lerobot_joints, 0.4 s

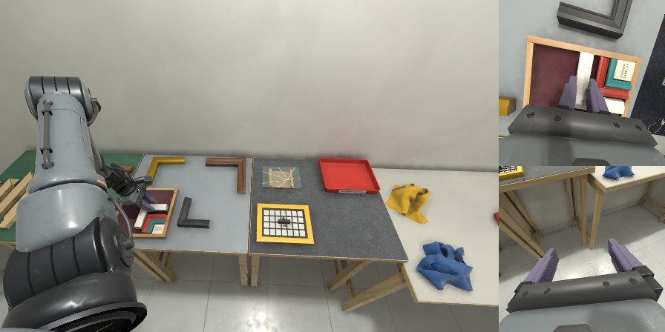R joints 0 66 -60 112 15 -5 -146, 382 -226 40, 68 52 -52, 67 -73 14, 94. L joints -2 103 -104 90 35 21 -112, 45 658 57, 30 -16 -94, -46 -89 0, 23. Torso joints 543. Base. Head 63 49. Camera 196 70 824, 30 59 -75, 89 -45 0
{"right_j1.pos": -0.5, "right_j2.pos": 66.2, "right_j3.pos": -60.2, "right_j4.pos": 111.5, "right_j5.pos": 14.8, "right_j6.pos": -5.2, "right_j7.pos": -146.3, "right_grip.pos": 100, "left_j1.pos": -1.6, "left_j2.pos": 103.3, "left_j3.pos": -104.2, "left_j4.pos": 90.4, "left_j5.pos": 34.8, "left_j6.pos": 21.2, "left_j7.pos": -111.5, "left_grip.pos": 24, "t1.pos": 542.9, "forward.pos": 0.0, "left.pos": 0.0, "turn_left.pos": 0.0, "pan.pos": 62.9, "tilt.pos": 48.7}

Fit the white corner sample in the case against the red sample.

{"right_j1.pos": -0.5, "right_j2.pos": 66.2, "right_j3.pos": -60.2, "right_j4.pos": 111.5, "right_j5.pos": 14.8, "right_j6.pos": -5.2, "right_j7.pos": -146.3, "right_grip.pos": 100, "left_j1.pos": -1.4, "left_j2.pos": 100.8, "left_j3.pos": -104.2, "left_j4.pos": 88.2, "left_j5.pos": 34.7, "left_j6.pos": 20.5, "left_j7.pos": -111.2, "left_grip.pos": 0, "t1.pos": 542.9, "forward.pos": 0.0, "left.pos": -0.1, "turn_left.pos": 0.0, "pan.pos": 62.9, "tilt.pos": 48.7}
